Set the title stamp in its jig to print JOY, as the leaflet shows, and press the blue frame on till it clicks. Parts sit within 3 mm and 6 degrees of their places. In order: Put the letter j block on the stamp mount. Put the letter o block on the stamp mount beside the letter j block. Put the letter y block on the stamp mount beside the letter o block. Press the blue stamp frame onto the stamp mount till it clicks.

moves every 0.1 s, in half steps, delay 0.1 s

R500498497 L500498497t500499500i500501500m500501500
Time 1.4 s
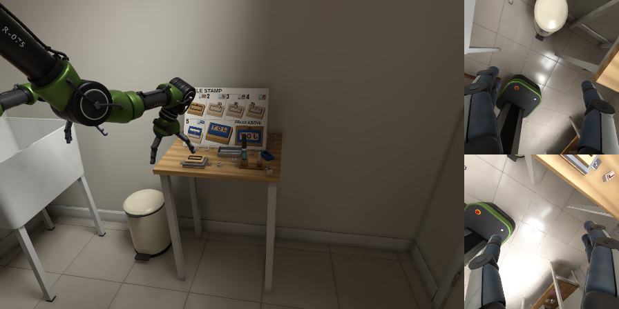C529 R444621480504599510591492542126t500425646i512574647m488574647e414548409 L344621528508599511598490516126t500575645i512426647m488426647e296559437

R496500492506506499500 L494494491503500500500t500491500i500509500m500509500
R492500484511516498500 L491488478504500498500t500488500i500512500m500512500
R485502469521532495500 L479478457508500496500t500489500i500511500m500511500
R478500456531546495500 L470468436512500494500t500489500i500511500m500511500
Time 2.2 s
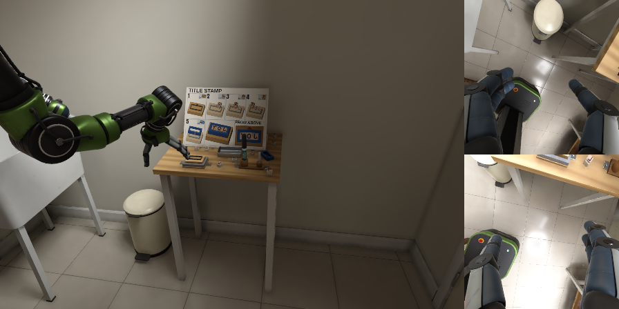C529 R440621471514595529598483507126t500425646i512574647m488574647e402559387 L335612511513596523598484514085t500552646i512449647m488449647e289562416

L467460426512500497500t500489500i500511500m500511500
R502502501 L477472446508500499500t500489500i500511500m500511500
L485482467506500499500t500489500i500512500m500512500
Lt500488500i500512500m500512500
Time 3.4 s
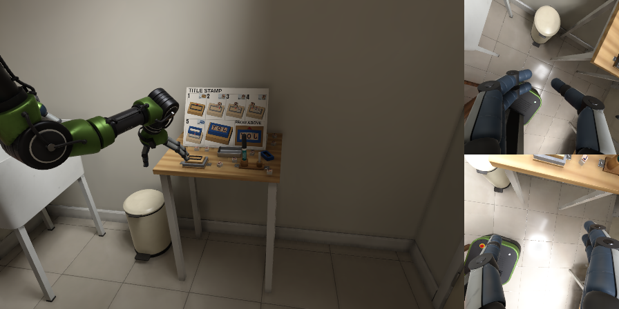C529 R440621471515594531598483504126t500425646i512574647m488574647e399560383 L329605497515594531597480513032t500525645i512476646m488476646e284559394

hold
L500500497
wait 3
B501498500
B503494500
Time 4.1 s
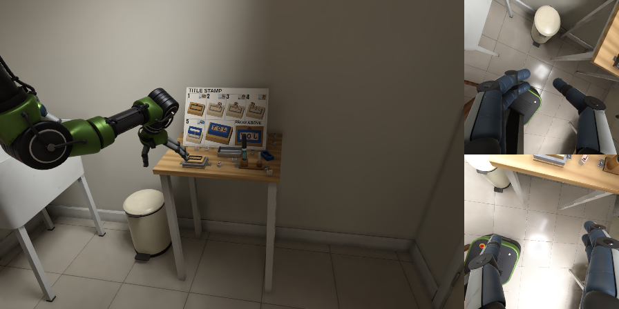C529 R440621471515594531598483504126t500425646i512574647m488574647e399560383 L329605497515594531597480513036t500527645i512474647m488474647e284559393

B506489501
B508485501
B511482501
B513478501
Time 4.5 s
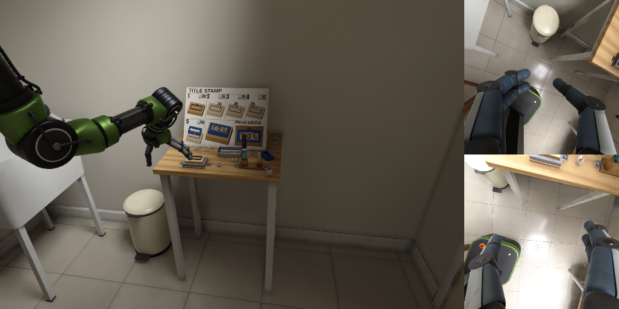C529 R444621471516594531598482504126t500425646i512574647m488574647e404560383 L333605497515594531597480513036t500527645i512474647m488474647e288559394

B515474502
B516470502
B518467502
B520463502
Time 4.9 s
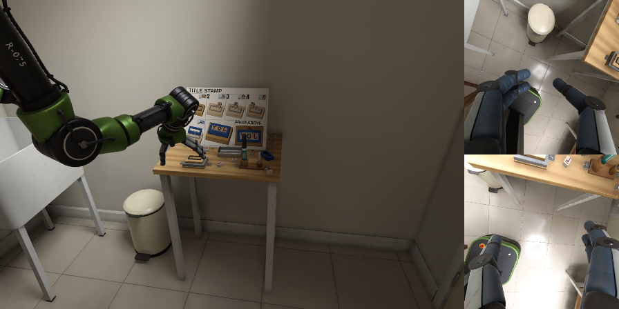C529 R456621473515594531598483504126t500425646i512574647m488574647e417560385 L345605498515594531597480513036t500527645i512474647m488474647e301559394

B523460502
B525457502
B526454502
B527451503
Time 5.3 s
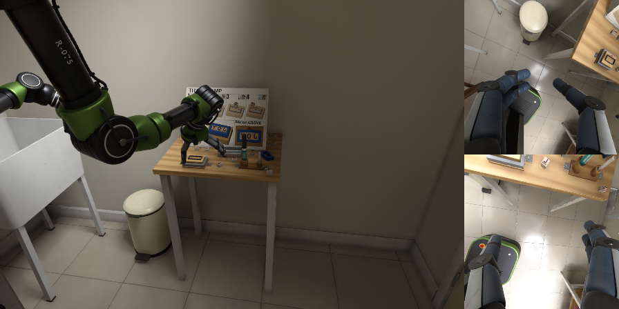C529 R475621474515594531598482505126t500425646i512574647m488574647e437560386 L365605499515594531597480514036t500527645i512474647m488474647e321559395

B529449503
B530446503
B531444503
B533442504
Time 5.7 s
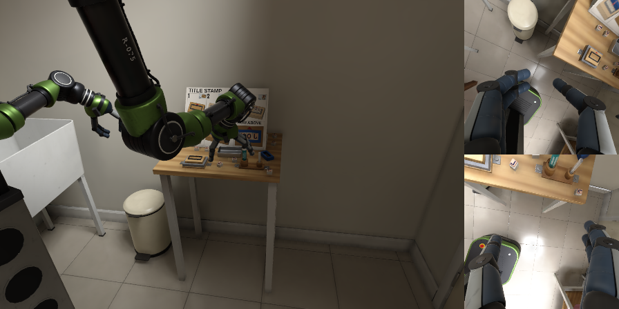C529 R500621477515594531598483506126t500425646i512574647m488574647e462560389 L389605501515594531597480515036t500527645i512474647m488474647e346559396

B534440504
B535439503
B535438503
B536437504
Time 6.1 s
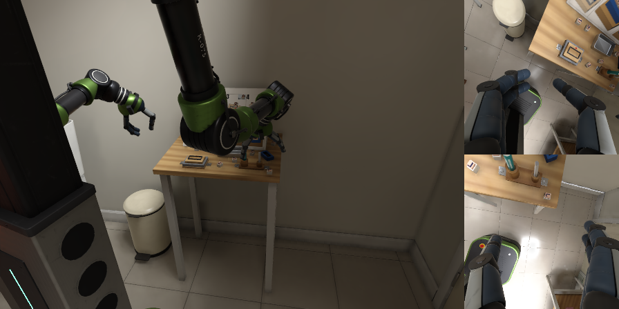C529 R529621481514594531598483507126t500425646i512574647m488574647e492560392 L418605503514594531597480516036t500527645i512474647m488474647e376559398

B536436504
B536435503
B536435504
B537435504
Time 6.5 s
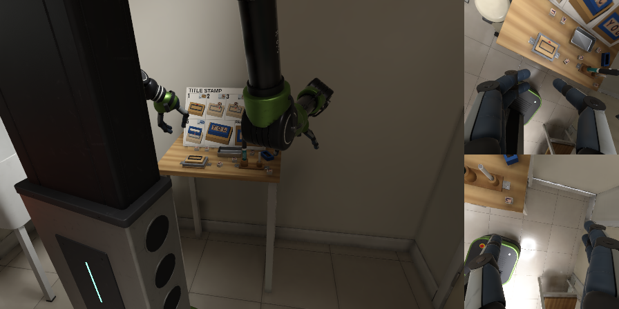C529 R561621485514594531598483508126t500425646i512574647m488574647e524560396 L449605506514594532597480517036t500527645i512474647m488474647e408559401

B537435504
B536436503
B535437503
B535438504
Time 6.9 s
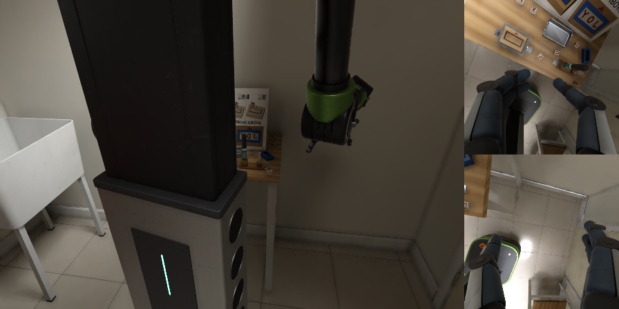C529 R592621490514594532598483509126t500425646i512574647m488574647e557560400 L480605510513594532596480518036t500527645i512474647m488474647e441559404

B534439504
B533441503
B533443503
B532445503
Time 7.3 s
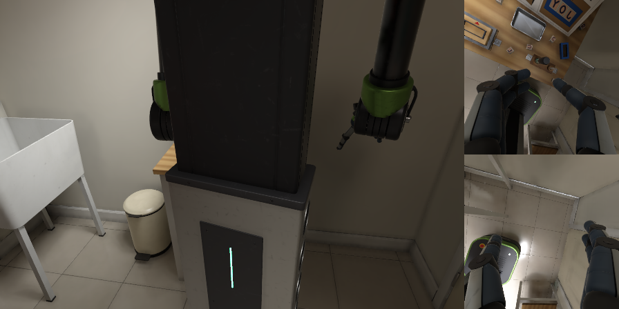C529 R622621494513594532598483510126t500425646i512574647m488574647e587560404 L510605513513594532596480519036t500527645i512474647m488474647e471559406

B530447503
B528449503
B527451503
B526454503
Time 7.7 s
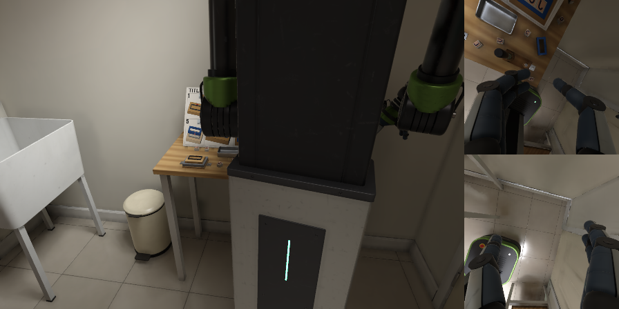C529 R648621499513594532598483511126t500425646i512574647m488574647e614560408 L536605517513594532596480520036t500527645i512474647m488474647e498559410

B524458502
B522461502
B520464502
B518468502
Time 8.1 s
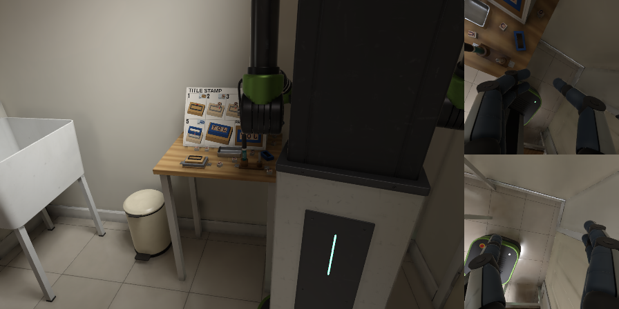C529 R669621502513594532598483512126t500425646i512574647m488574647e636560411 L556605519512594532596480521036t500527645i512474647m488474647e519559412

B516471502
B514475502
B512479501
B510483501
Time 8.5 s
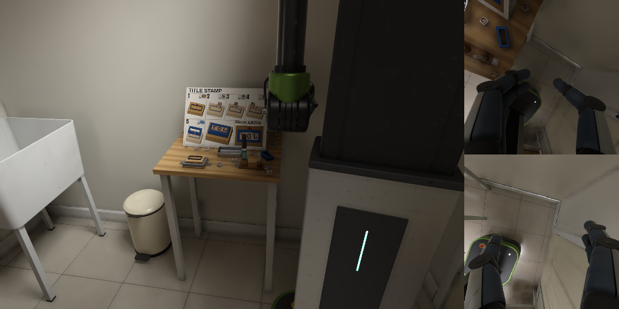C529 R683621505512594532598483512126t500425646i512574647m488574647e650560414 L570605521512594532596480521036t500527645i512474647m488474647e534559414

B507486501
B505490500
B503495500
B503499501
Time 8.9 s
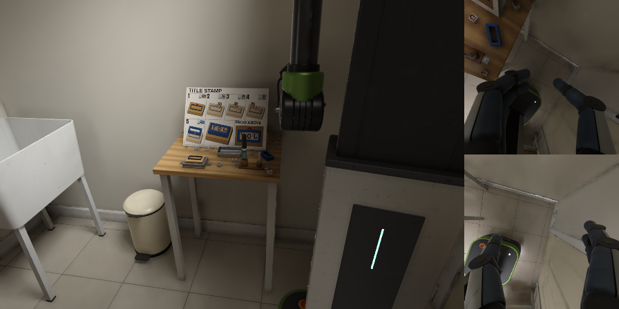C529 R690621506512594532598483513126t500425646i512574647m488574647e657560415 L577605522512594532596480521036t500527645i512474647m488474647e541559415

B509500503
B519499505
B531498508
B540497511
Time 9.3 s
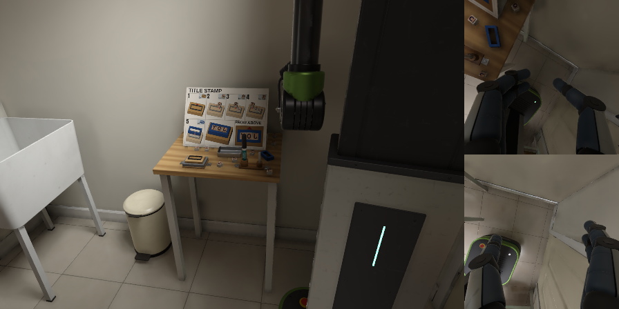C529 R690620509513594533598482513126t500425646i512574647m488574647e659560419 L577604525512594533595480522036t500527645i512474647m488474647e543559418

B547497514
B551497515
B553497515
B550497514
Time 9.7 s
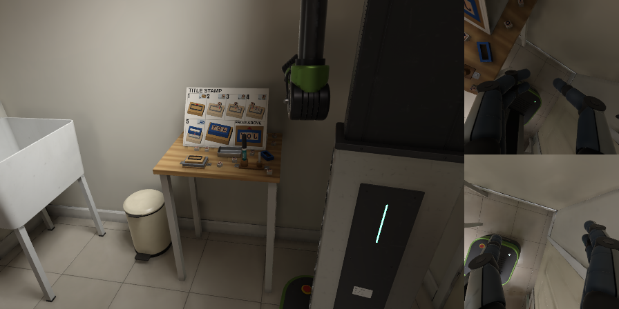C529 R694621533511594533597483517126t500425646i512574647m488574647e666560440 L581605543511594533595480526036t500527645i512474647m488474647e550559435

B545497513
B539498511
B530498508
B519499505
